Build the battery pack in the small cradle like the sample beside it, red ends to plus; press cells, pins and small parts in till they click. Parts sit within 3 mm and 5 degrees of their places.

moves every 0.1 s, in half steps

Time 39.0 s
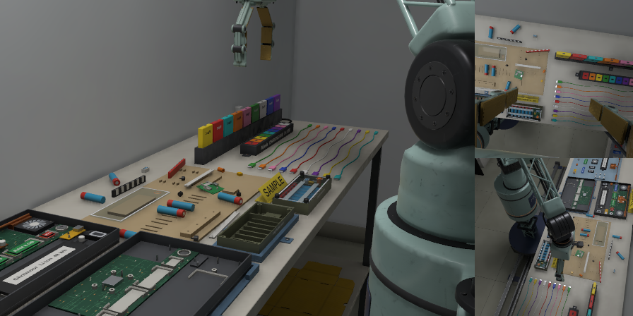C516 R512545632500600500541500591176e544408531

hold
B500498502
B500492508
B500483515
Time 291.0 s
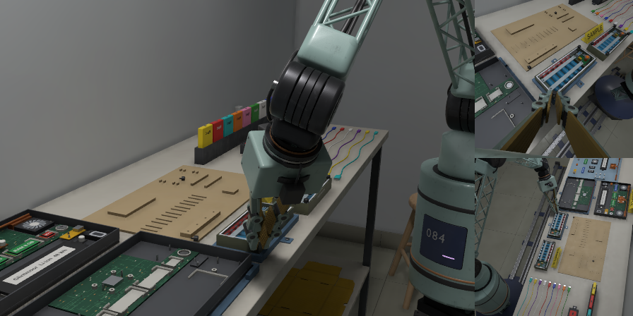C516 R511608487485586550596500528011e579454510

hold
hold
hold
hold
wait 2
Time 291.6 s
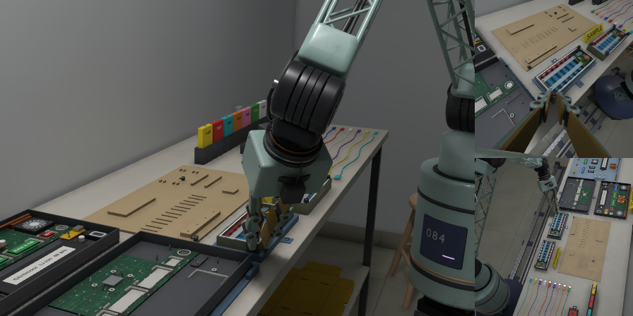C516 R511608487485585550596500528017e579454510

R500484503494506500500
R499470504487516499483
R496470510470534498500
R493484513456550498500
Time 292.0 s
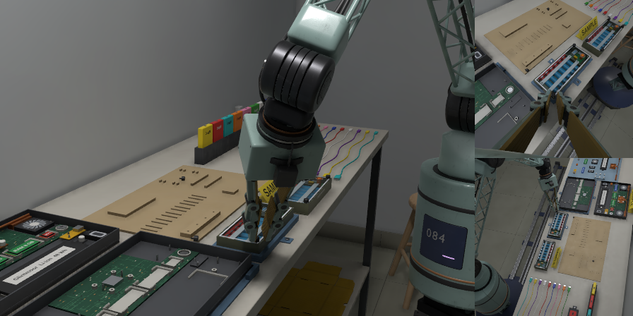C516 R511604488491590542599503515011e579449517

R496490518449558500500
R497494514450560501500
R496498516456556504500
R496506513462548504500
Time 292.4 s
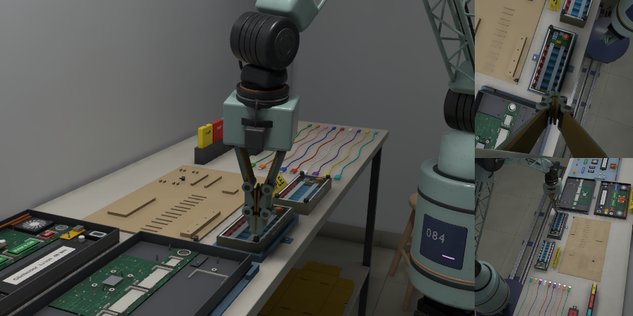C516 R510602491500599510596503471000e578438536

R499514507476528501500
R500518503
R501520499
R500518500
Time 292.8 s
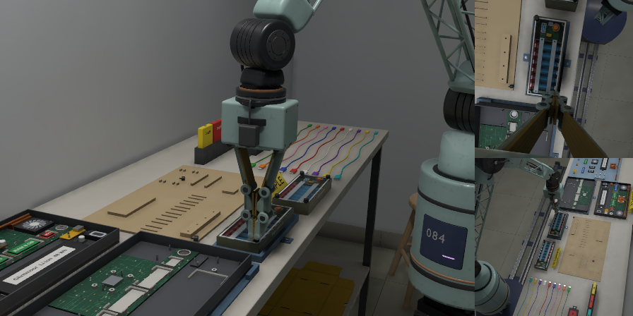C516 R509606492500600500591500459000e577437541

R500518500
R500524500
R500526500
R500532500
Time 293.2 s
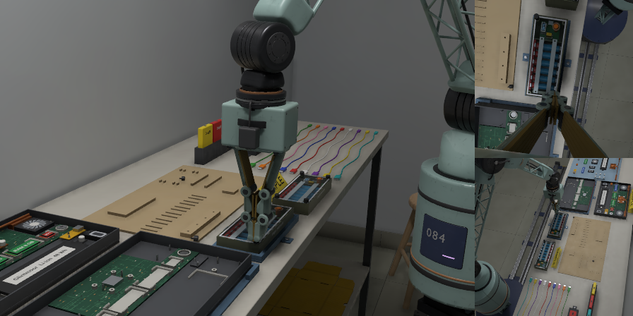C516 R509606492500600500591500459000e576437540

hold
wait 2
R499514501
R499498501503496500500
R496480501508480500500
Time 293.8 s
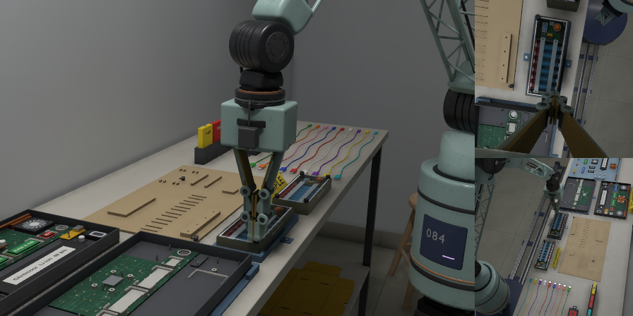C516 R509606492500600501592500462000e576437540

R491468503513460499519
R487476504520440497500
R484494504524428496500
R484502501527424496500
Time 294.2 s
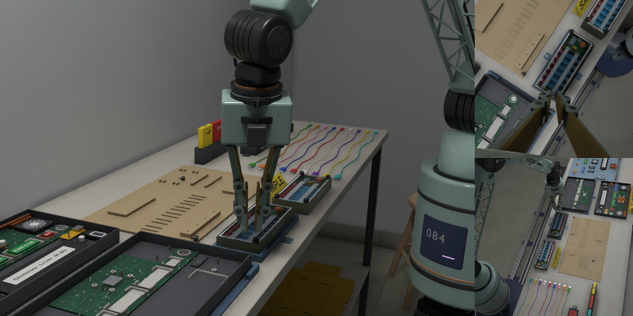C516 R506602493499599515600499508019e577439536

R483500503527424496500
R483500503528424495500
R483500506530424493500
R484500504530426490500
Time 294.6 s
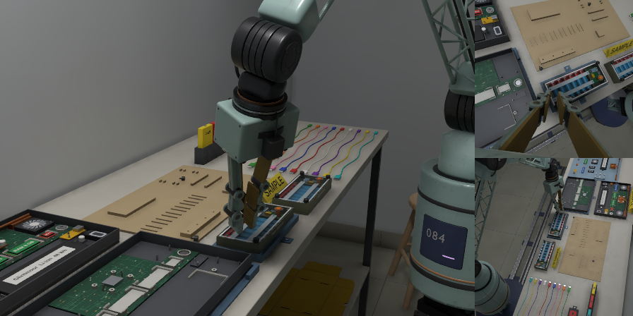C516 R503602494491594532578487561019e577444527

R486500506530426490500
R486500506530426487500
R486500506531428486500
R484504504531428486500
